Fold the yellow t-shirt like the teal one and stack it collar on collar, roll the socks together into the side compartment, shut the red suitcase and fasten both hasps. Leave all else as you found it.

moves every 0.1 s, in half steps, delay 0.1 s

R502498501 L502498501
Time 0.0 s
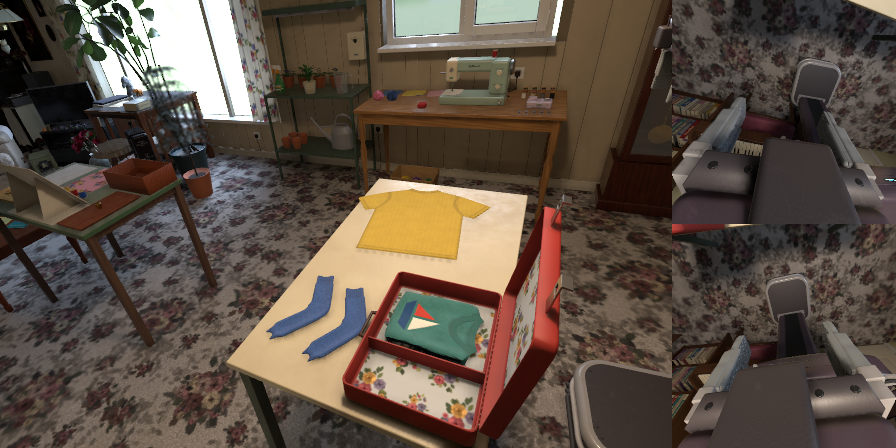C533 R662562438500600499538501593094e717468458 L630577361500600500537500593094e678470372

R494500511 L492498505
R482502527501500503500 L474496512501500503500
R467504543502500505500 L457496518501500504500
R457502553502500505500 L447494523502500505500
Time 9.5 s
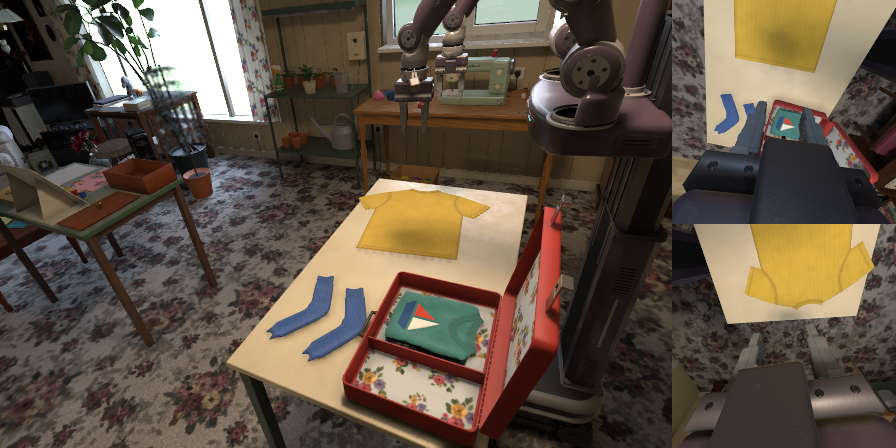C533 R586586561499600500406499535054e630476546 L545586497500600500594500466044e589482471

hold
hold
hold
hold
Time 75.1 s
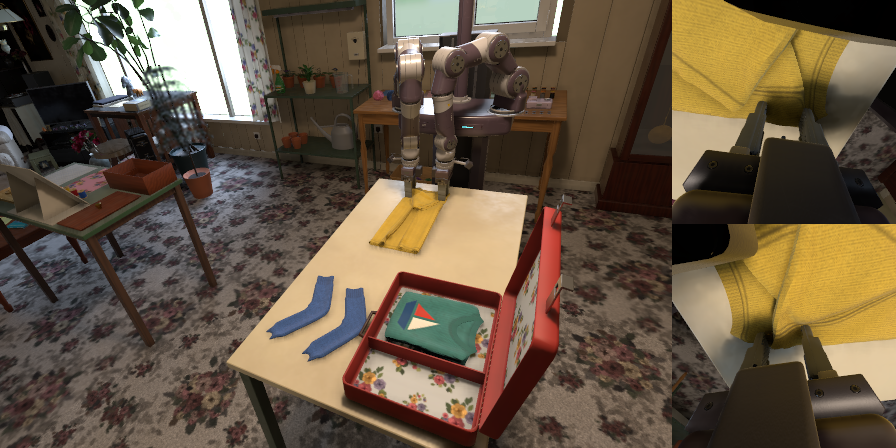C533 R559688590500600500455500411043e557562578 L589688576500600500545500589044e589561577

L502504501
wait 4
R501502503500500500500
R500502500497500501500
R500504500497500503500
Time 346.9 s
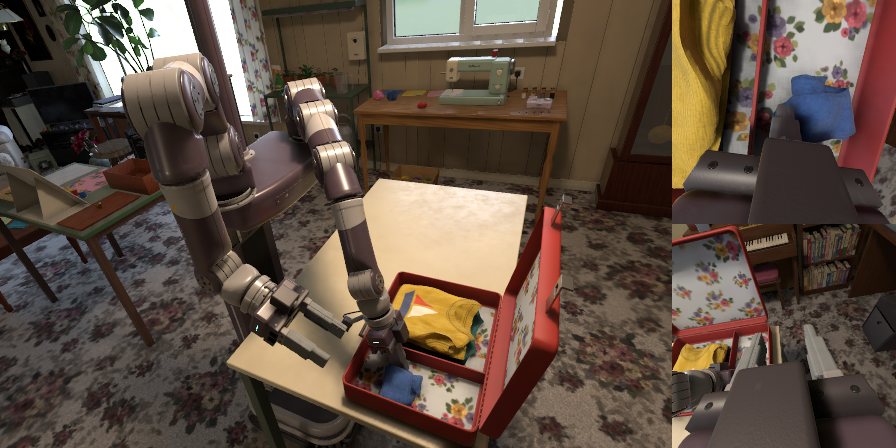C533 R488618347581543459455500411050e439525378 L520685381527592473452489413000e491580442

L495498490495502509500
L495496490495502509500
L495496490493504508500
L495498492493504508500
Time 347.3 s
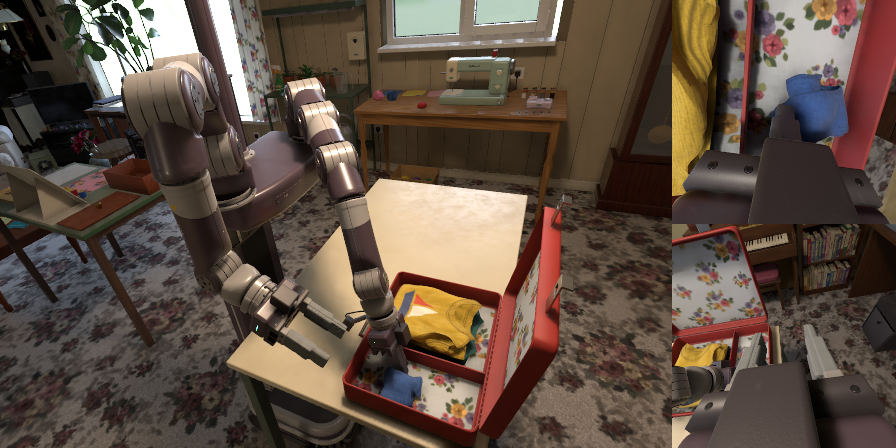C533 R488618347581543459455500411050e439525378 L519685379522593469451483414000e493581442

L495498492493504508500
L495498492495504509500
L495496490495502509500
L495496490493502508500
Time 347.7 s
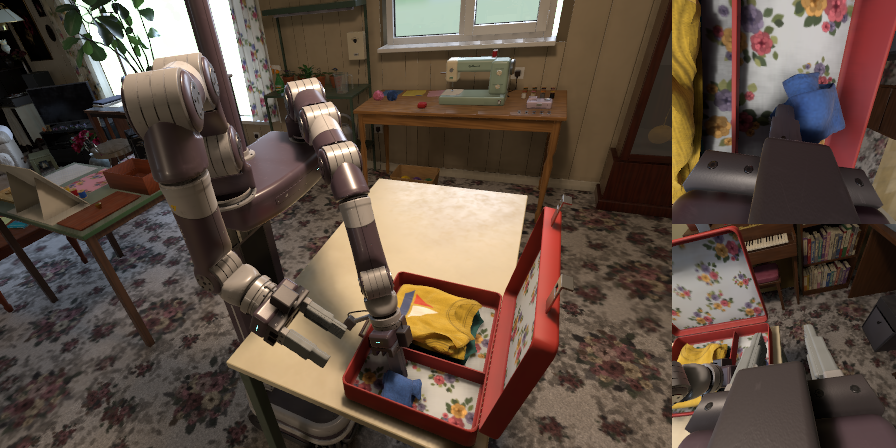C533 R488618347581543459455500411050e439525378 L518685376515592465450477417000e494581443

L495498492493504508500
L498498495
hold
L499496502499500502500
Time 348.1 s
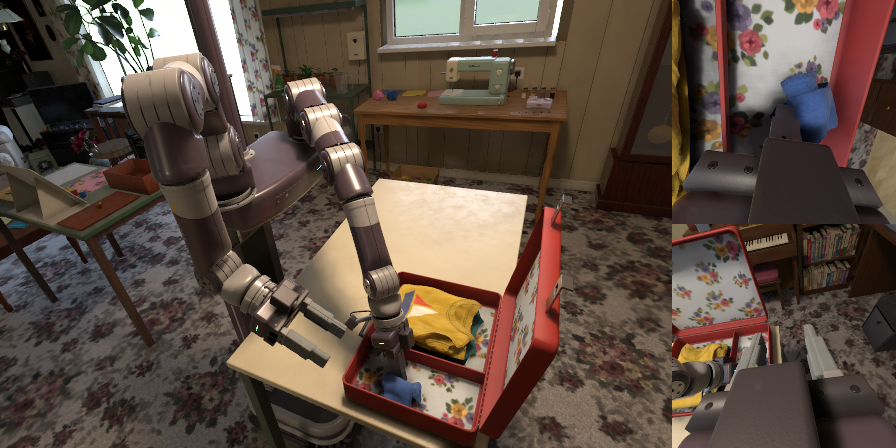C533 R488618347581543459455500411050e439525378 L517685374510592461449471419000e496583443

hold
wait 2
L499498502
hold
hold
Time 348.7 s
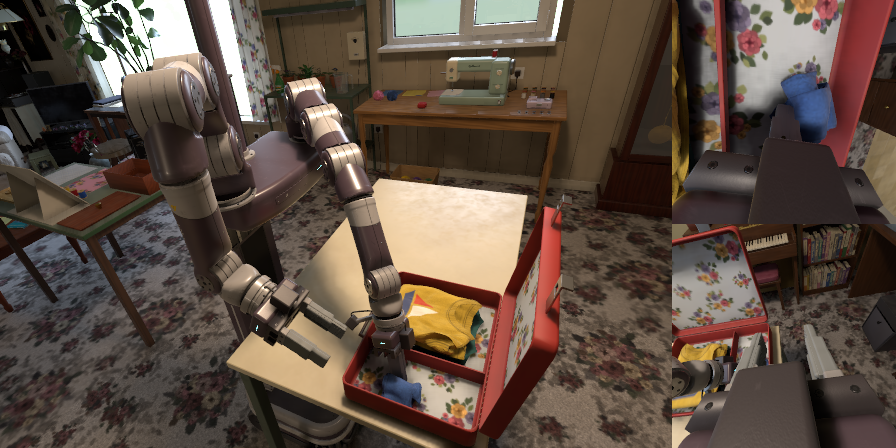C533 R488618347581543459455500411050e439525378 L517684374509592461450470419000e496583444

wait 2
L500490506498500499500
L499484508
L500476513
L499472519
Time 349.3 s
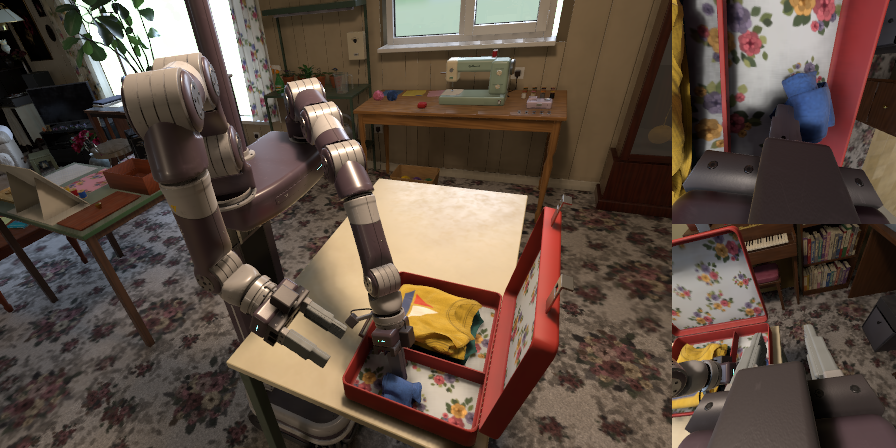C533 R488618347581543459455500411050e439525378 L517683375509591460450470419000e496578443

L499460521
L497454525
L496446528
L494444534
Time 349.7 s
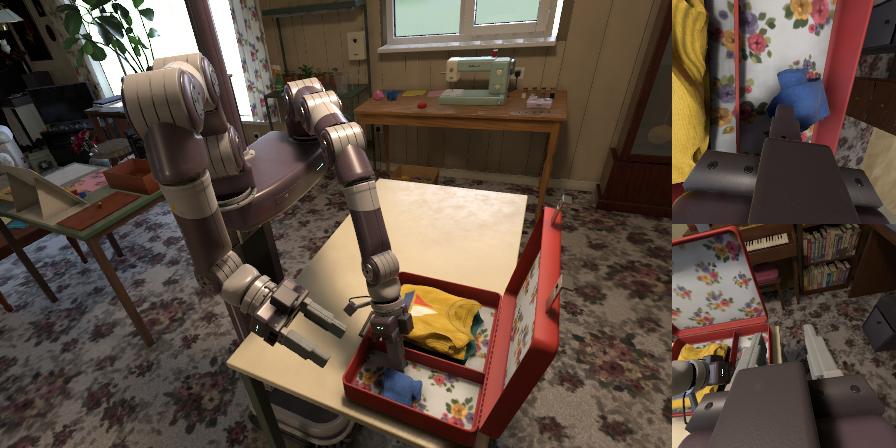C533 R488618347581543459455500411050e439525378 L517676378510591460450470419000e497569442

L495440537
L496442539
L497446537
L498454533
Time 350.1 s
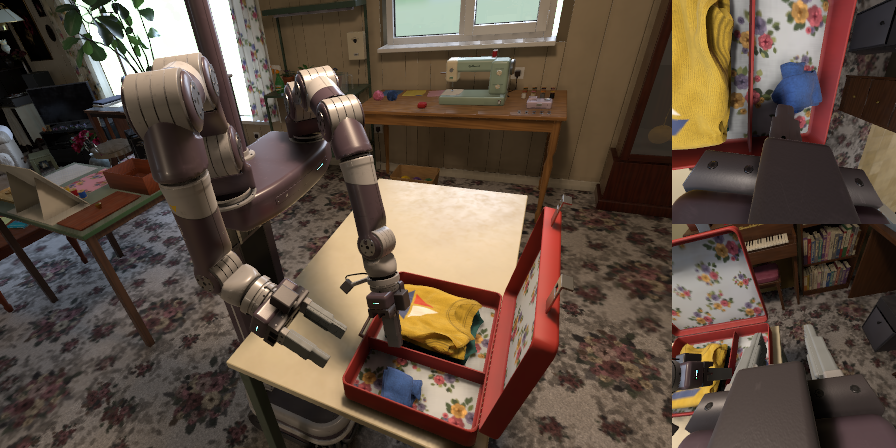C533 R488618347581543459455500411050e439525378 L516663385510591460450470419000e497552447

L499472521
hold
hold
hold
